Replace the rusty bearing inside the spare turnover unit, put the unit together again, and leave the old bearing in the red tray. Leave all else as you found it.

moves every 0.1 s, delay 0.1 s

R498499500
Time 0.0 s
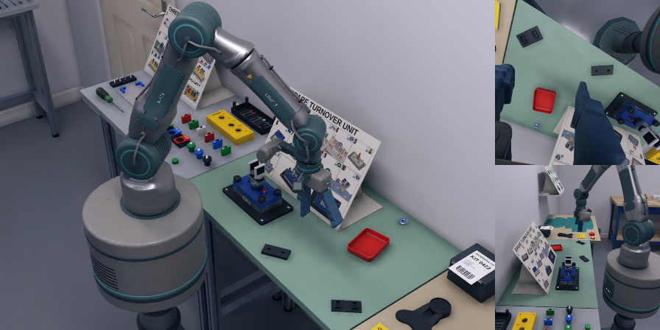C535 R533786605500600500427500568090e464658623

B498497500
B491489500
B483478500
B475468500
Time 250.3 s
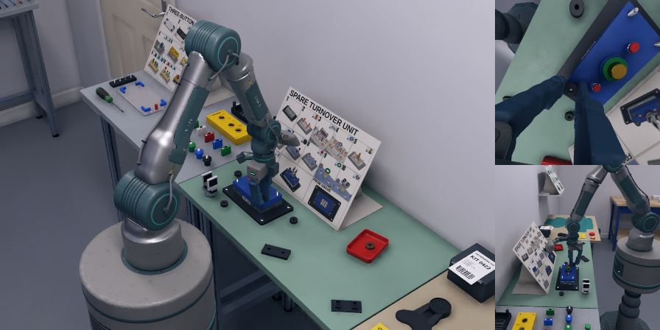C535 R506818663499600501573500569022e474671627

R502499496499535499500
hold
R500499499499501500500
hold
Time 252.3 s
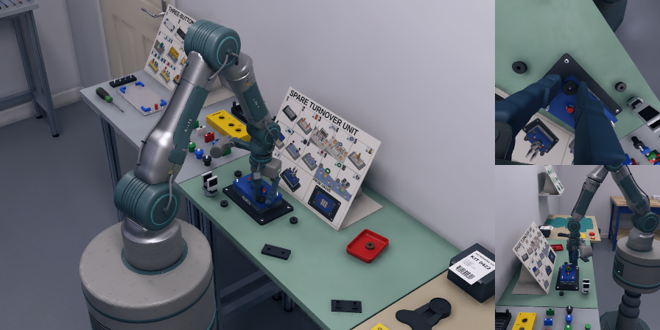C535 R501818662491600502403491524029e474671626

R499500498500486500500
hold
hold
hold
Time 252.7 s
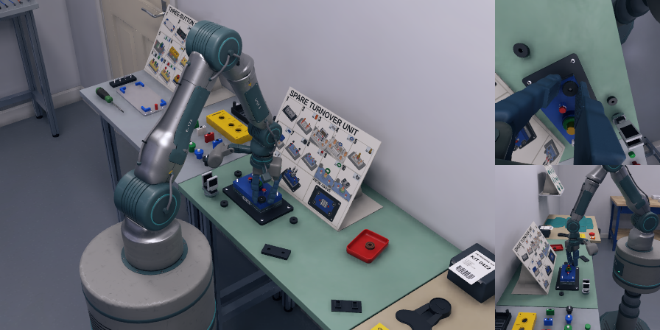C535 R501818662491600501401491512029e475671627

hold
R500499498
hold
hold
R501499499500500500471
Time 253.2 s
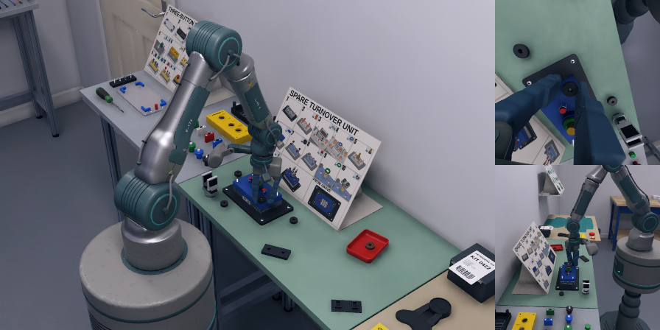C535 R501818662491600501401491512029e475671627

R501499499500503500500
R502499501500521500500
R502499503500541500500
R503499503500551499500
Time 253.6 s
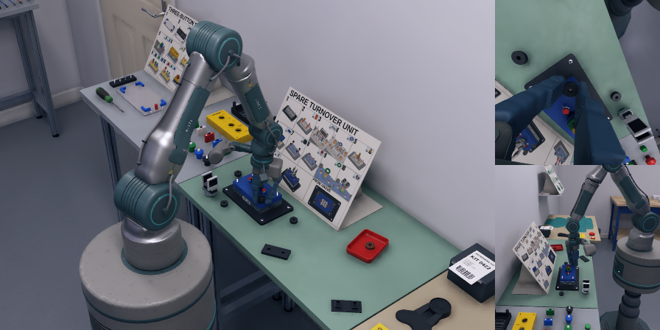C535 R501818662491600504409490541022e475671626

R504499503500553499500
R505499502500552499500
R506499501500552499500
R506499500500552499500
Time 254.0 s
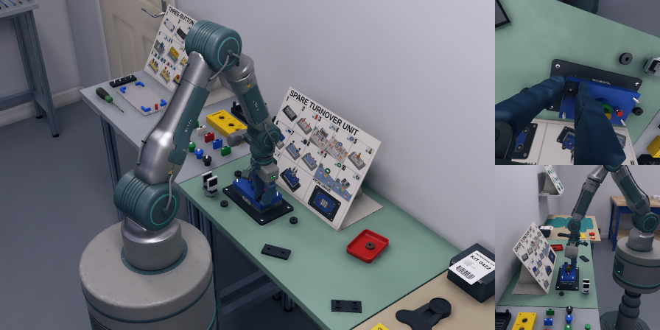C535 R503818664496600509464490593022e474670626

R506499499500552499500
R506499498500549499500
R505499497500544499500
R504499497500537499500
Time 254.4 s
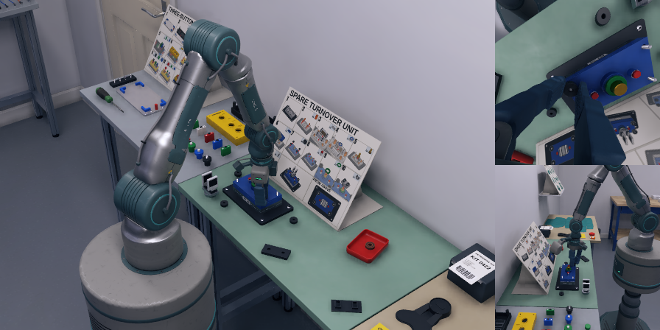C535 R505818664502600509533491594021e473670626

R503499497500530499500
R502499498500519499500
hold
hold
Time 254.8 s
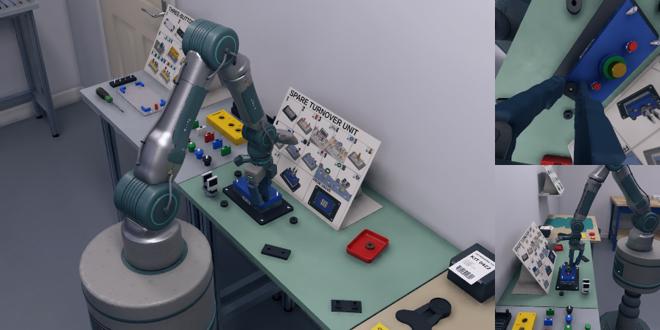C535 R506818664505600508557490582022e473670626

hold
R500499499500502500510
R500499499500502500507
hold
hold
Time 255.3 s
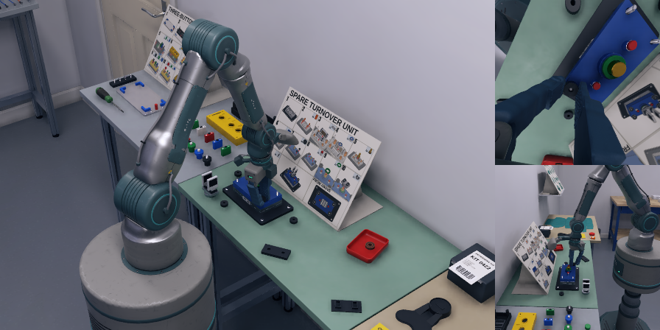C535 R506818664506600508558490581032e473670626

R499493500500497500500
R498482504500490500500
R494476512500477500500
R488478522499462501500
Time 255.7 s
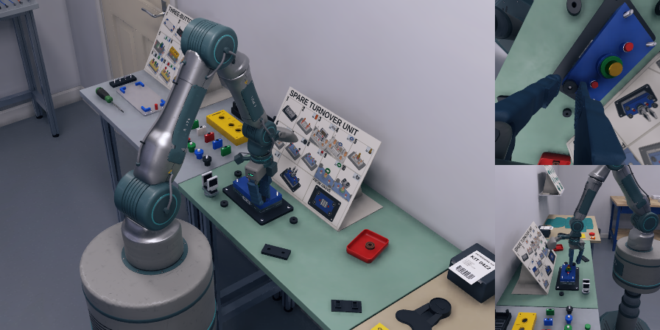C535 R506814665505600508549491587029e469667624

R483486529498452501500
R482492533498449500500
R481497533499448500500
R481499533499448501500
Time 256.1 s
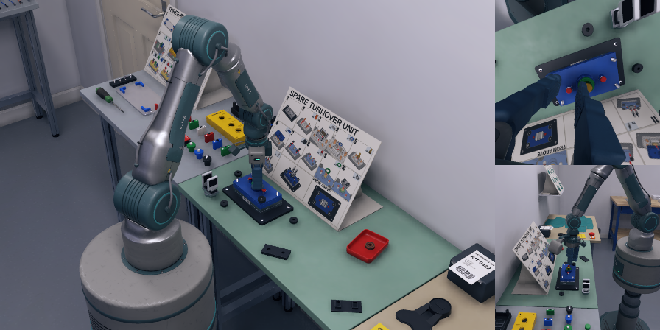C535 R499808678500600506481494598029e465668629

R481502533499449500500
R481504533499449500500
R482507532499449500500
R483511531500449499500
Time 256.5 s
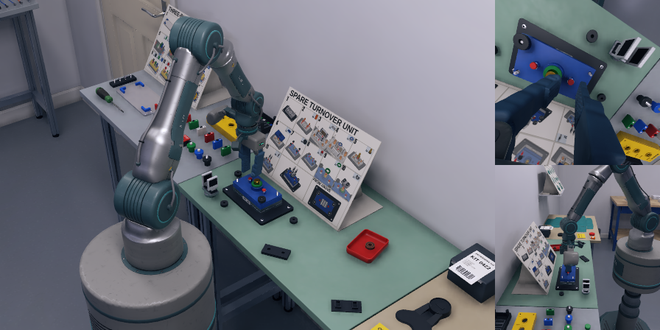C535 R491810693497600502417497556029e463674639

R484516528500448499500
R485520526500448499500
R487523524501450499500
R488525522501452499500
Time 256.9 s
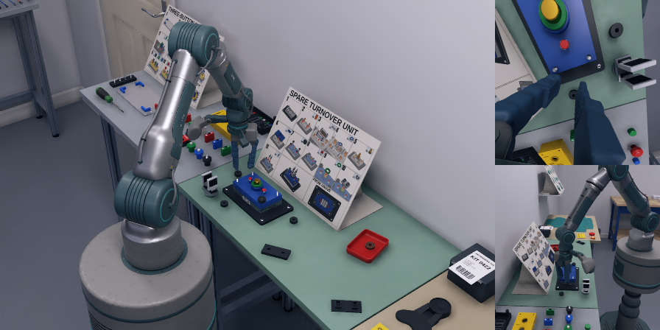C535 R484818705499600499402499482029e460682650

R492519516501463499500
R496508507501482500500
hold
hold
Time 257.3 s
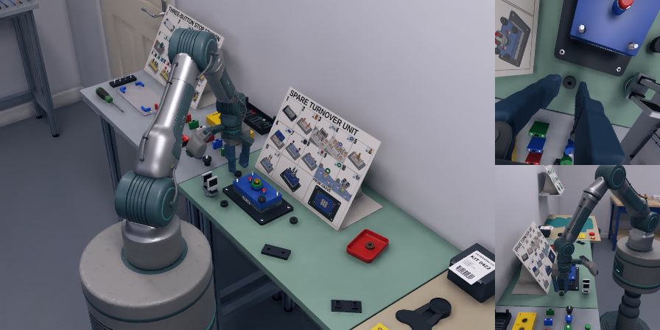C535 R481825711500600499418500442029e459687654

R500499498
hold
hold
R500499498
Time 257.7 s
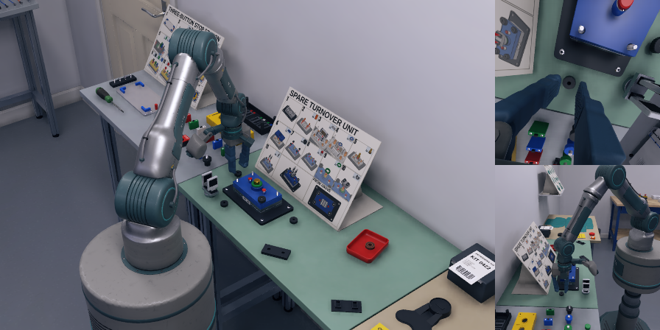C535 R481825711500600500418500443029e459687654

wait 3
R501503499
R502507499
R502511499
R501512500
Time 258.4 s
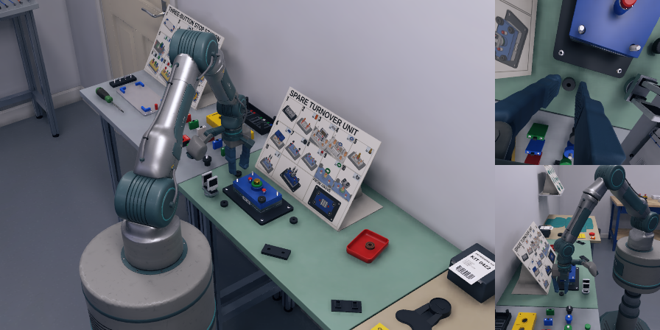C535 R482827711500600500418500443029e460689656

R500510500
R500506500
R501501499
hold
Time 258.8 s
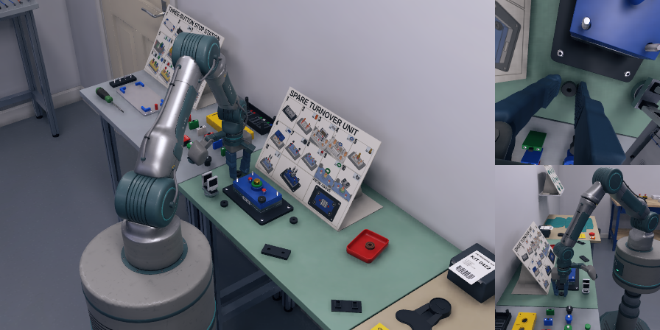C535 R482832711500600500418500443029e461691657

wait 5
R500498499
hold
hold
hold
R500498499500500500471
hold
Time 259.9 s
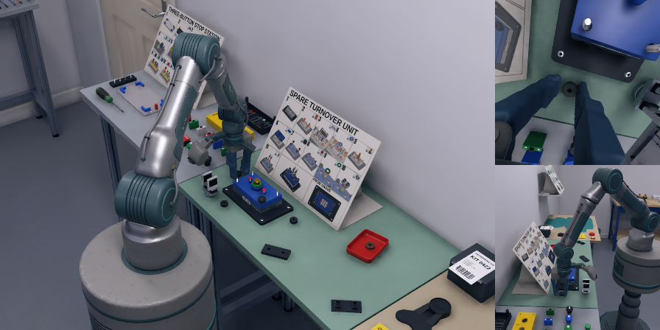C535 R482831711500600500418500443029e461691657

hold
hold
hold
hold
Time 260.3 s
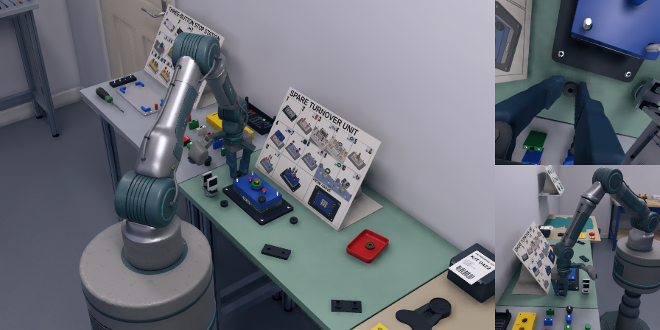C535 R482831711500600500418500443023e461691657

R502490497500495500500
R506475494501486500500
R513463485501472500500
R522458472500458500500
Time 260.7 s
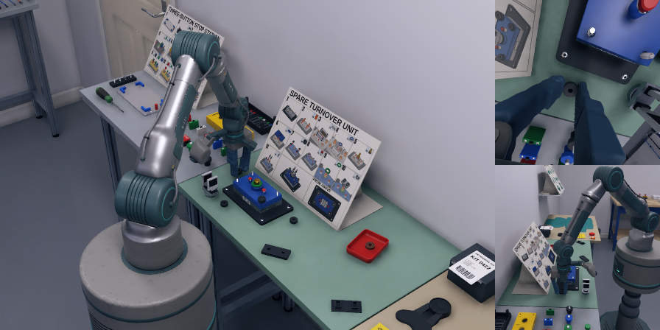C535 R484825710500600501427500431023e461685652

R529466465499452500500
R530482464499454500500
R523495473499466500500
R511499486499484499500
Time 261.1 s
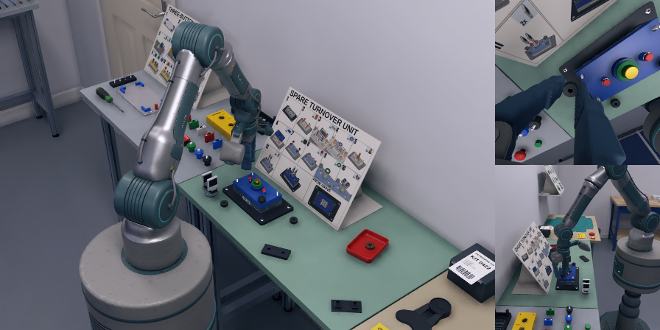C535 R495814696499600501485501401023e466677641

hold
hold
hold
R500502499
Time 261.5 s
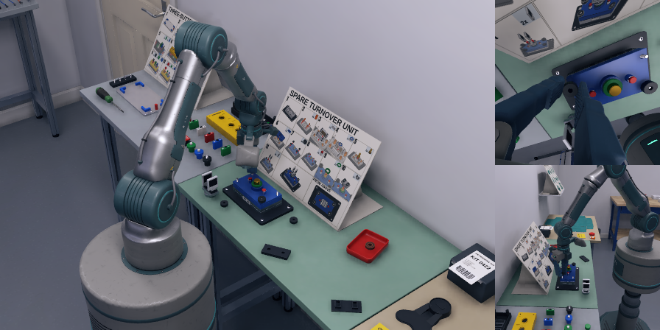C535 R497814694500600500493500400023e466677641

R500506499
R500508499
R500508499
R500505499
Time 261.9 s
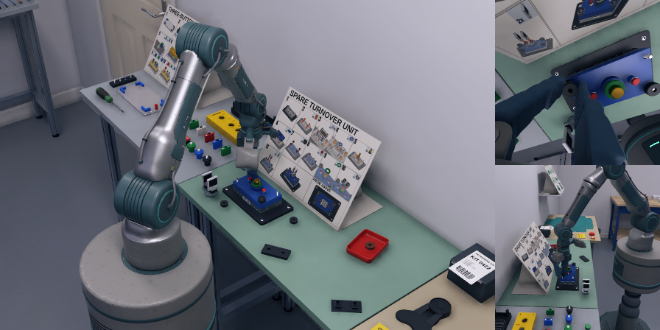C535 R497816694500600500493500400023e467678642

hold
hold
R497499501501525500500
R495500502501550500500
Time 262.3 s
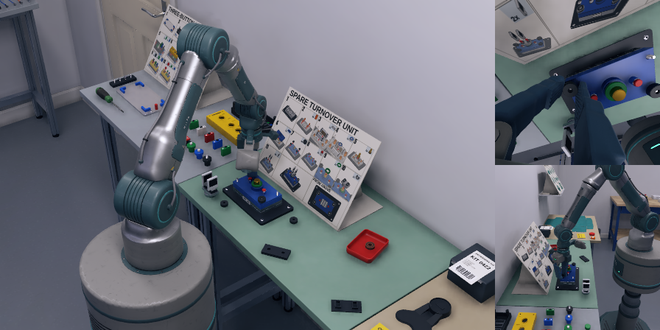C535 R497817694500600499489500401023e467679643

R495500503501559500500
R496500504501560500500
R497500505501560500500
R498500506501560500500
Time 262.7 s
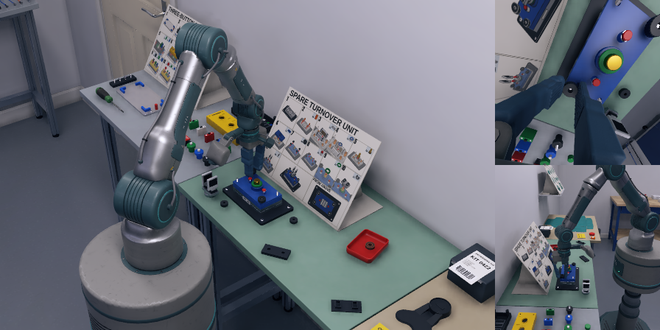C535 R494817696500600499416500445023e466679644

R499500506501560499500
R501500506501560499500
R502500506501560499500
R503500505501556499500
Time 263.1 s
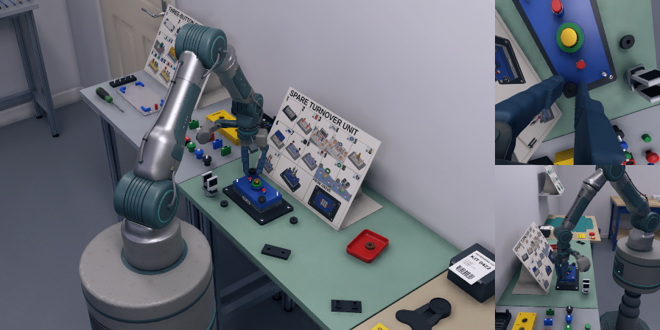C535 R494817698499600499405499531023e466680645

R503500503500535499500
R502500500500513499500
hold
hold
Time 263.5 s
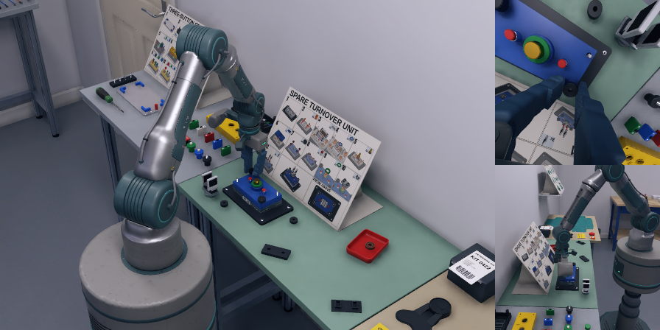C535 R495817699499600500426499567023e466680645

R500500500500500499510
R499499500500496499506
R497498498500475499500
R496497495500452499500
